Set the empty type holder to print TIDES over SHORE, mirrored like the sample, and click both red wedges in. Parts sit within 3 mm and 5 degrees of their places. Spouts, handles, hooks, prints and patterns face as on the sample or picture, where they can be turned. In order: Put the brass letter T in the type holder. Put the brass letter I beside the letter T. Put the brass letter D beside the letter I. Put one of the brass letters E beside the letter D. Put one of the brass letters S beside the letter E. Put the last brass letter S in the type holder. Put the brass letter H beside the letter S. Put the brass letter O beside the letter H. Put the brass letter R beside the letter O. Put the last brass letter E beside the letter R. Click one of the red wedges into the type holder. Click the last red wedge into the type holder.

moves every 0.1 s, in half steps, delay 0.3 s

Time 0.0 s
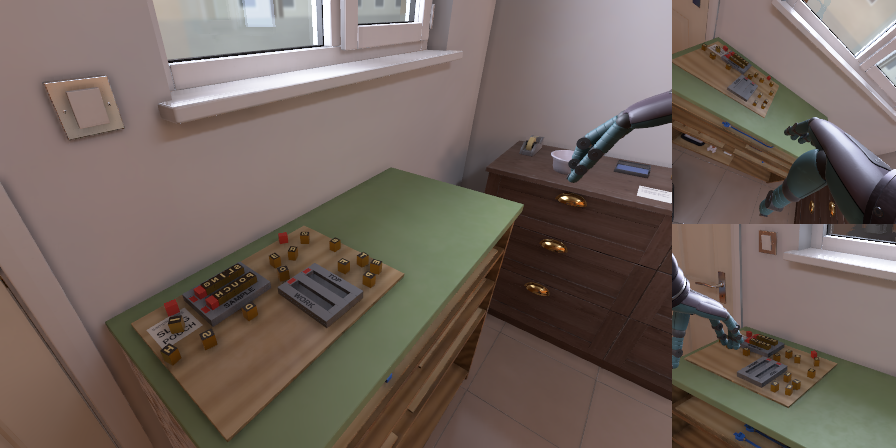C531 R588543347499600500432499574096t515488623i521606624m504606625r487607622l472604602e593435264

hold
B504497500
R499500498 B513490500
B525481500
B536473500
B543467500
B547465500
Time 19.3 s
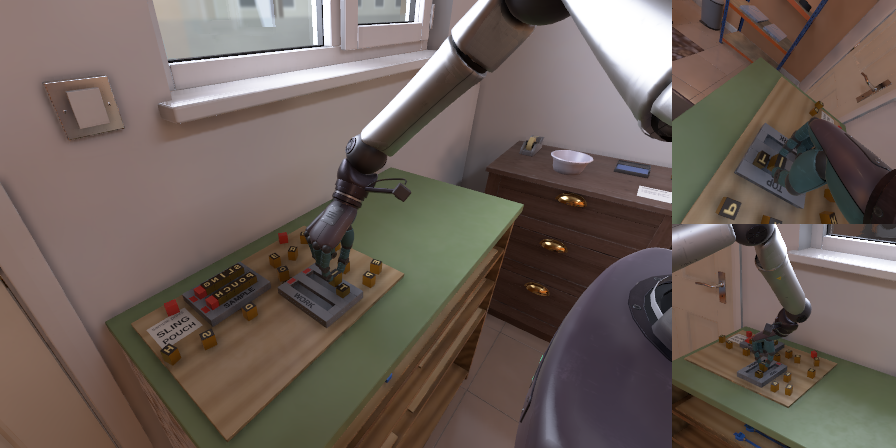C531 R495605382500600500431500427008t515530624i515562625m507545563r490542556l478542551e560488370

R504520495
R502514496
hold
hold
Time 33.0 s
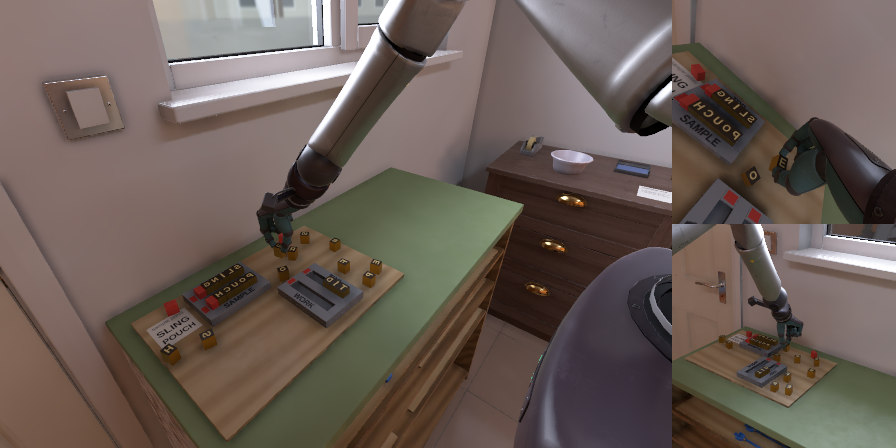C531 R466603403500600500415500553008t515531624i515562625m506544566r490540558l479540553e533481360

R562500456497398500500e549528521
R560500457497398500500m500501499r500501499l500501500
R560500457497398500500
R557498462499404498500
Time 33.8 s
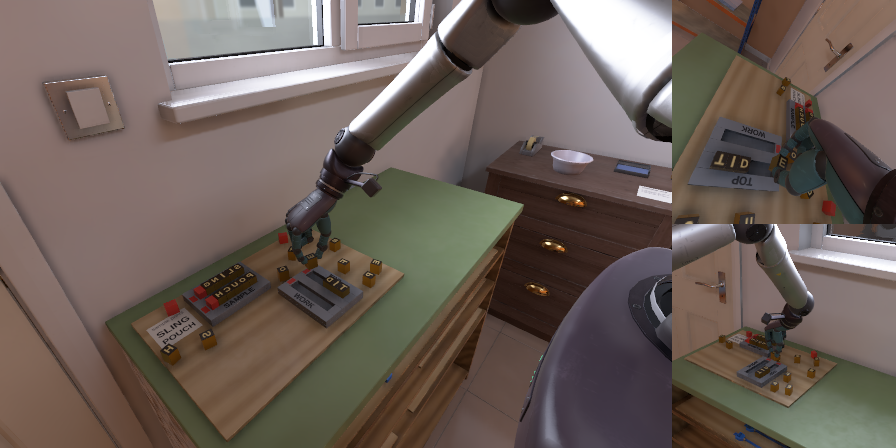C531 R485601390500600501418500442008t515531624i515562625m507545562r490542556l478542551e556488370

R507502493
R502504496
R500506497
R502506499
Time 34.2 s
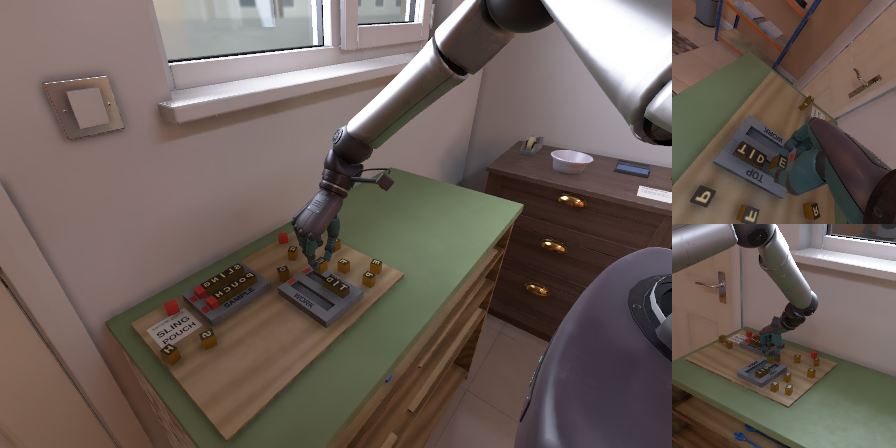C531 R489602388500600500431500427008t515531624i515562625m507545562r490542556l478542551e555490370

R502504499
R502502499
hold
hold
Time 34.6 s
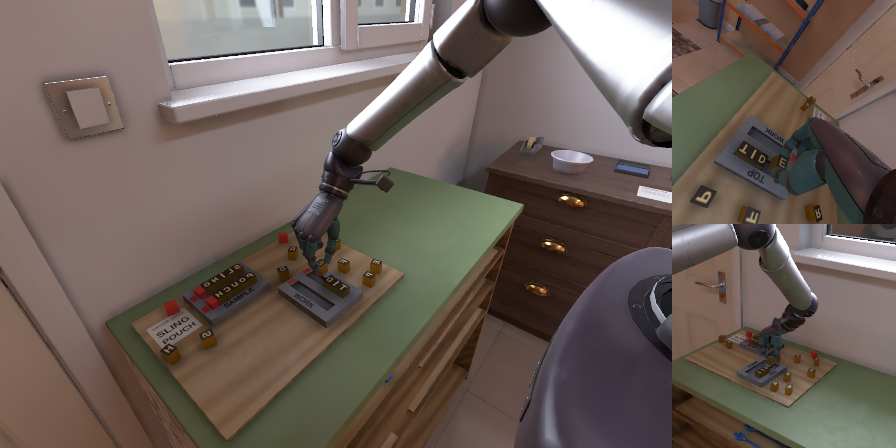C531 R489603388500600500431500427008t515531624i515562625m507545562r490542556l478542551e555491370

hold
R502508496
R503516493502502499500
R504524492
R504528492500502500500
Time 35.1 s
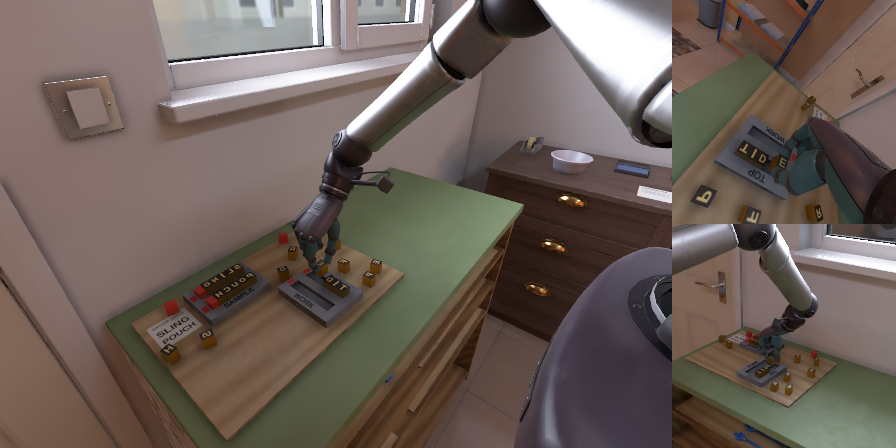C531 R489603388500600500431500427008t515531624i515562625m507545562r490542556l478542551e555491370

R505528494
R505526497
R503520498
R502516496
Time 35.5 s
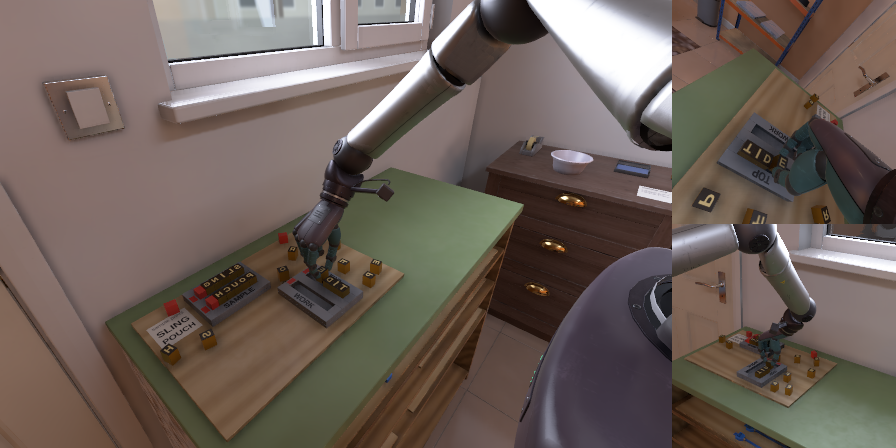C531 R489608387500600500431500428008t515531624i515562625m507545562r490542556l478542551e555494371

hold
hold
hold
Rt500508498i501492498
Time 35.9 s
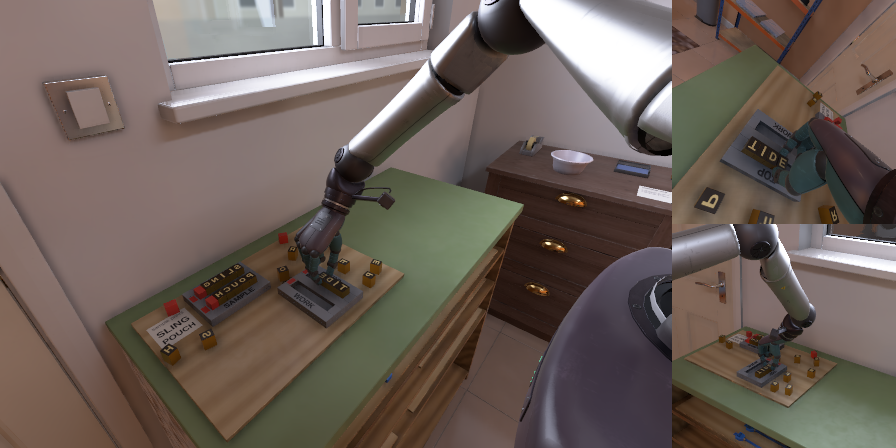C531 R490610387500600500430500428008t515531624i515562625m507545562r490542556l478542551e555496372

R500500497t500501500i500499500
Rt500498500i500502500
R500498497t500497500i500504500
R500488497
R500476497t500501500i499500500
R501466502500502500500t500496500i500505500m500499504r500500503l501498502
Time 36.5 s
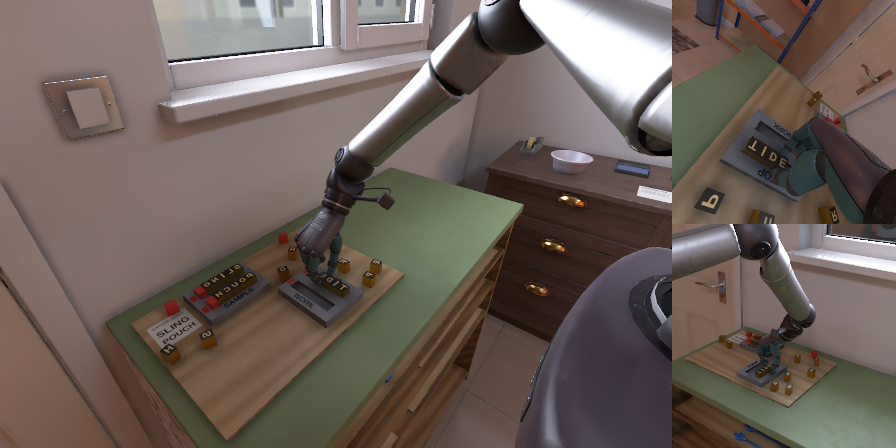C531 R490611387500600500431500428012t515528624i515564625m507545562r490542556l478542551e555496372

R500466507500506500500m500498507r500499504l500499503
R493474527500518500500m500499504r500497504l501498505
R484486553501532502500i500502500m500500506r500499505l500499504
R474494587501550502500m500500506r500500504
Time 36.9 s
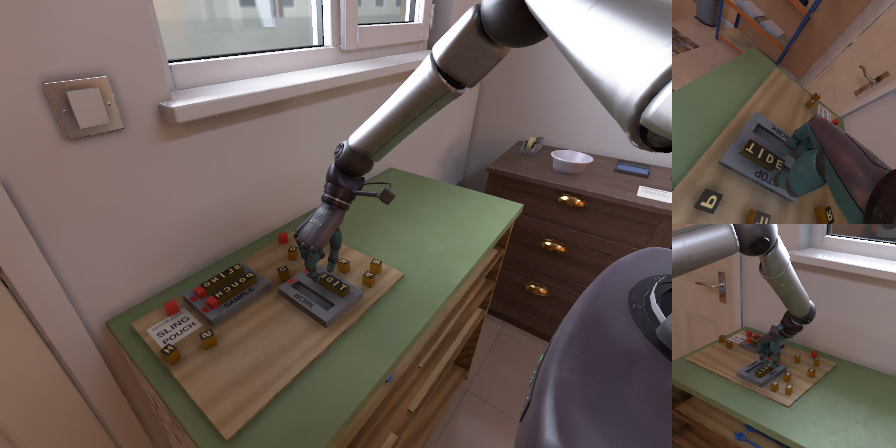C531 R490607387500600500430500428016t515525624i515568625m507544565r490542558l478541552e555494371

R466498615500566500500r500501503l500500502
R460498637502578499500r500500502
R458498645503582500500r500500502l501500502
R459498639503580500500
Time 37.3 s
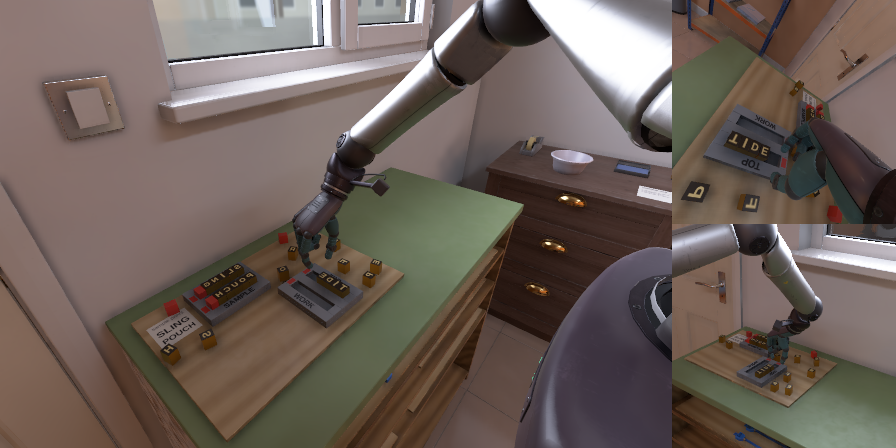C531 R487605396500600500418500443019t514523624i515571625m507543573r490540564l478540557e555493371

R463500624501572502500
R470506595501556502500
R480512566503538500500
R489514537503522500500
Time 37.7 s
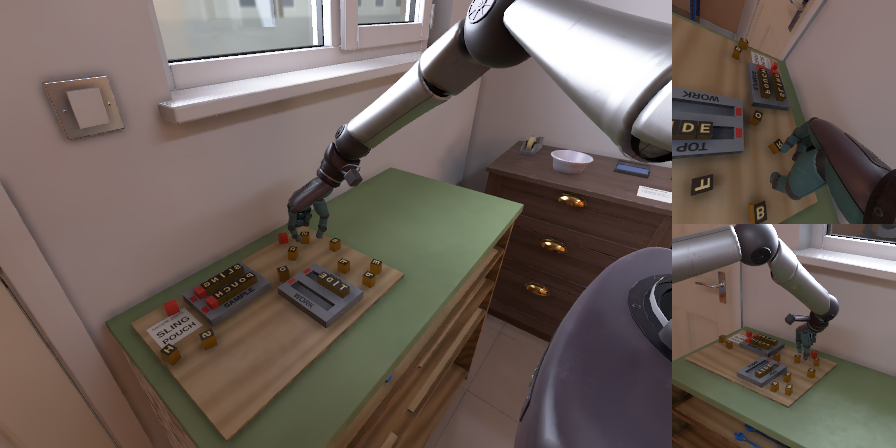C531 R480605419501600499401501484020t514523624i515572625m507543574r490541566l479539559e551500372

R496510515
hold
hold
hold
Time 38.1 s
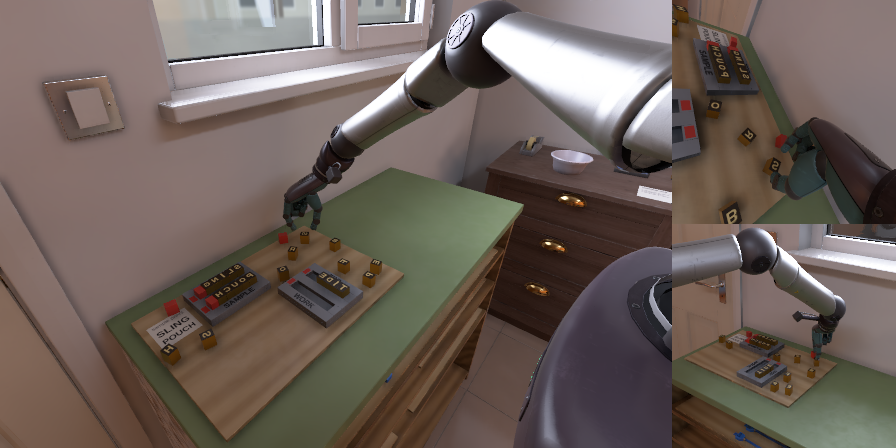C531 R476607430500600500400500506020t514523624i515572625m507543574r490541566l479540559e546506372

hold
R502512499
R503524498t501504500i500496500
R503530498
R503524498i500496500
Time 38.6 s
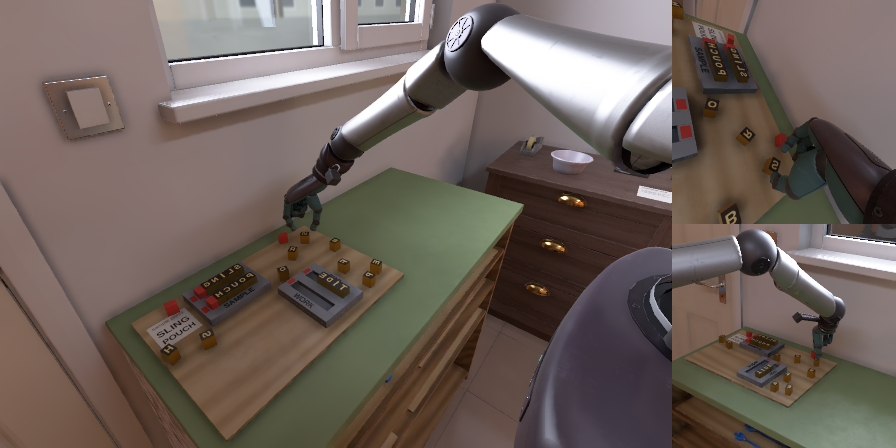C531 R476608431500600500400500507020t514523624i515572625m507543574r490541566l479540559e546506372

R502514499t500503500i500495500
Rt500503500
Rt500503500i500495500
Rt500503500i500495500
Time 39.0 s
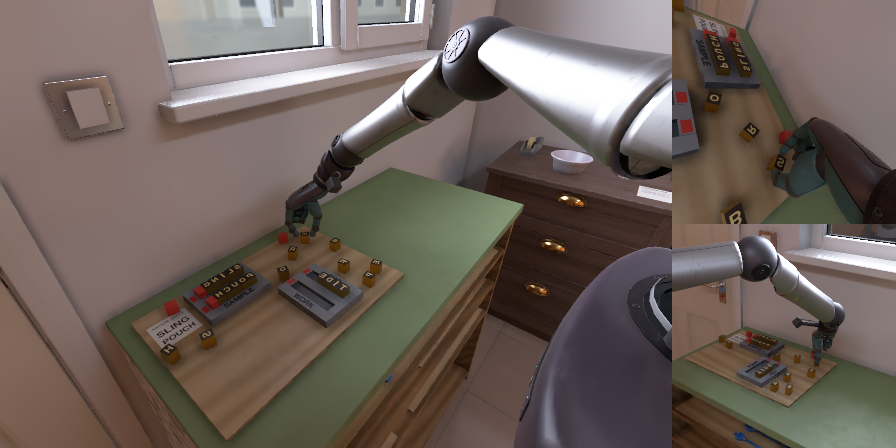C531 R477612431500600500400500507014t515527624i515567625m507543574r490541566l479540559e546510372

Rt499500500i500499500
Rt500506499i501493498m500500499r500500499
Rt501513496i502487495m500500497r500500497l500500497
R501496494500498500500t502517494i503484494
R504482485500492500500t502516495m500500497r500500497
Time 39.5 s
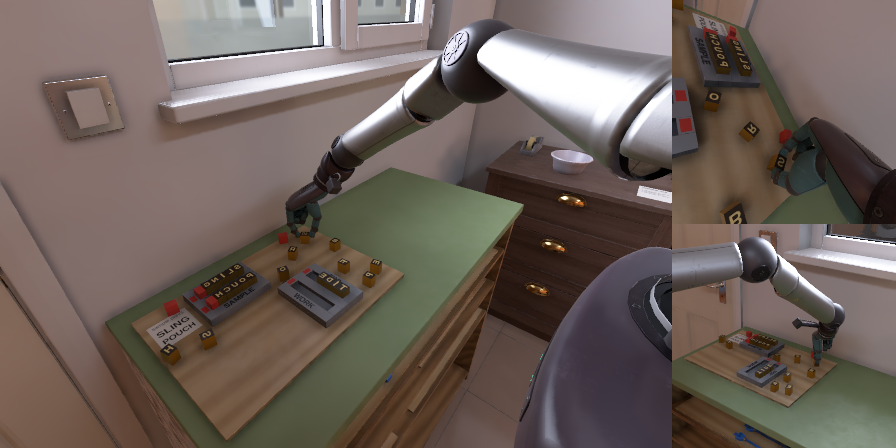C531 R477613431500600500400500507009t515529624i515563626m507543574r490541566l479540559e546511373

R508464470500482500500t502517495m500500497r500500497l501501498
R514444441500462500500i502484495m500500497l501501498
R520436407500442500500m500500497r500500497l500501498
R527448375500422500500e525434494
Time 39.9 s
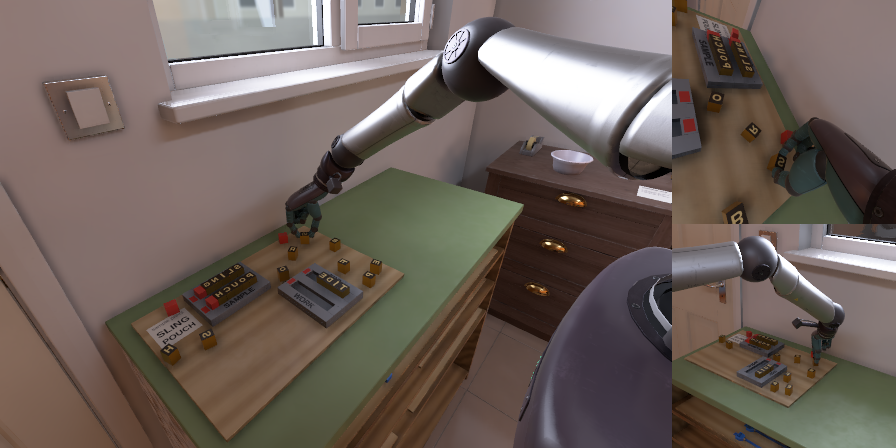C531 R477611429500600500400500503008t515530624i516562625m507544570r490541562l479540556e546508373

R530468356500408500500m500500497r500501497l500500498e514446492
R532486355497406500500e506462491
R528494367497414500500m500500497r500501498l500501498
R523498398497434500500
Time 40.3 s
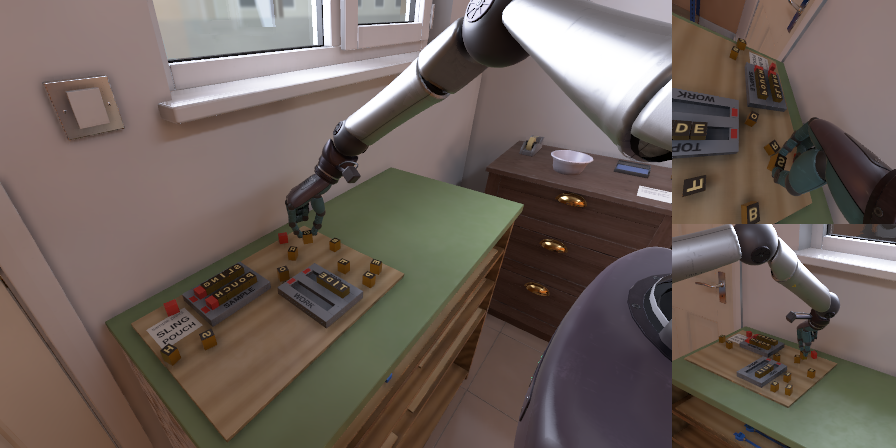C531 R481602412500600501406500466007t515530624i516562625m507544566r490541559l479541553e551497372

R517498427499454498500
R510500459499474498500m500501499r499501499l500500499
hold
R501504492
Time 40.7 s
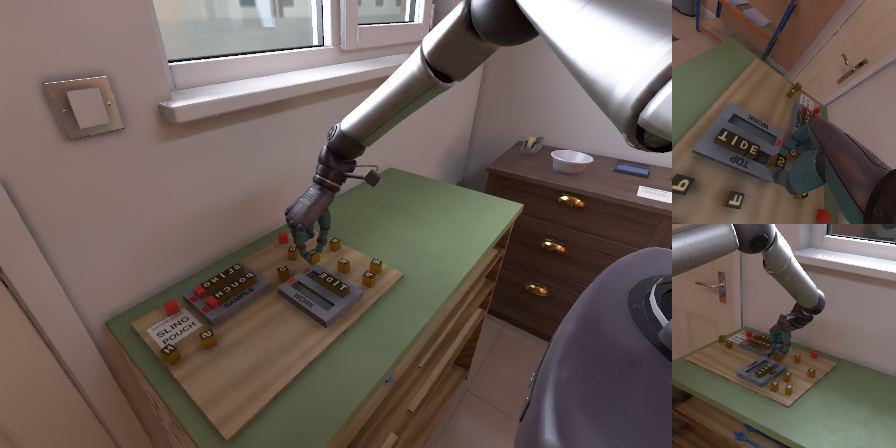C531 R484602395500600501426500433007t515530624i516562625m507544564r490542557l478542551e552493371

R500504497
R500504497
hold
R500502497
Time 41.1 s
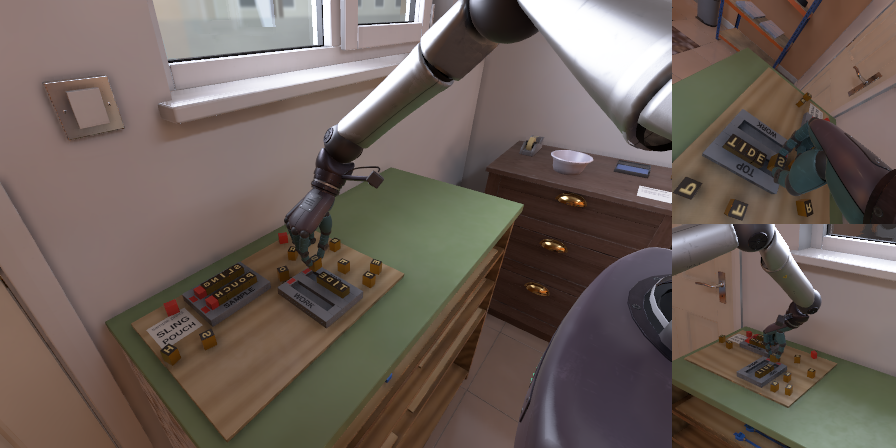C531 R485602391500600500431500427008t515530624i516562625m507545563r490542556l478542551e551493370

hold
hold
R502498499
hold
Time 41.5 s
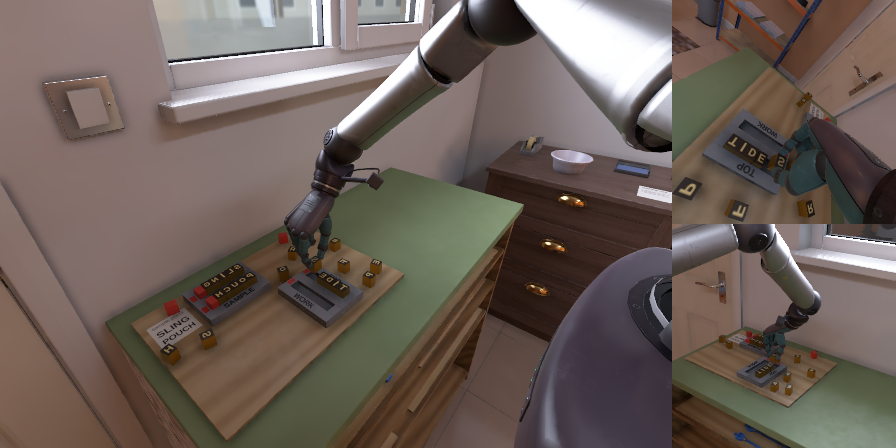C531 R485603391500600500431500427008t515530624i516562625m507545563r490542556l478542551e551493370

hold
R500506497
R500514497500502500500
R500524497
R502528496
R505528494
R509526491
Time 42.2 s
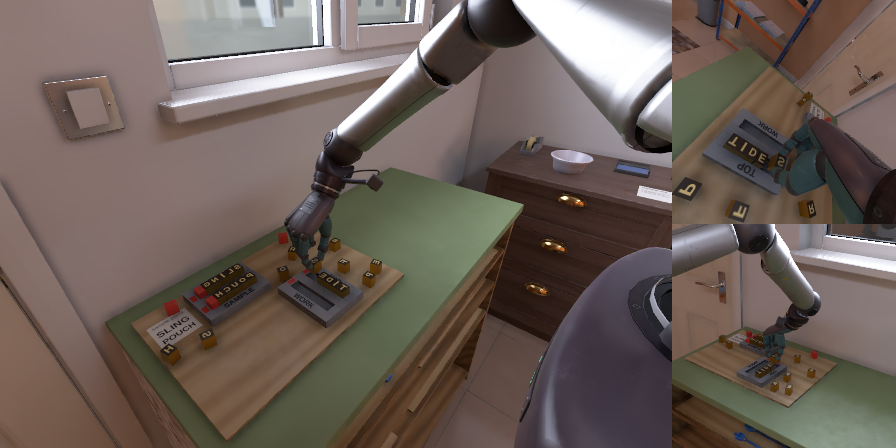C531 R485604391500600500431500427008t515530624i516562625m507545563r490542556l478542551e550494371

R507520493
R505514494
hold
hold
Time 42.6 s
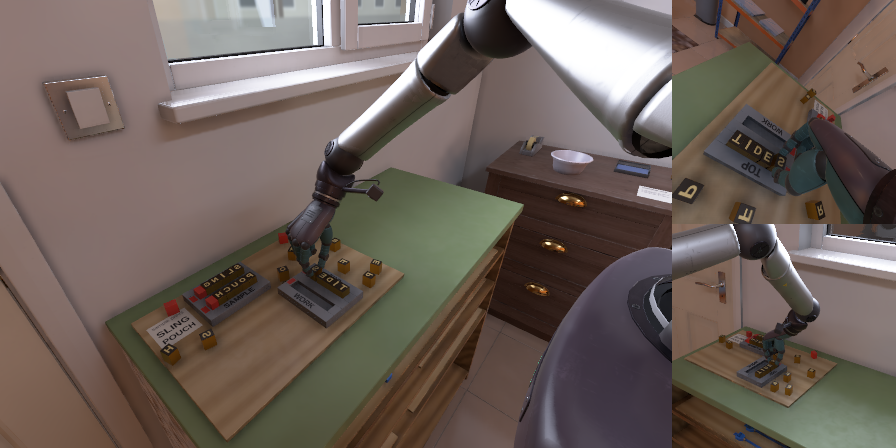C531 R485609391500600500431500428008t515530624i516562625m507545563r490542556l478542551e550497371

hold
Rt501508498i501492498
Rt501500500i500500501
Rt500498500i500502500
R500498497t500496500i500504500
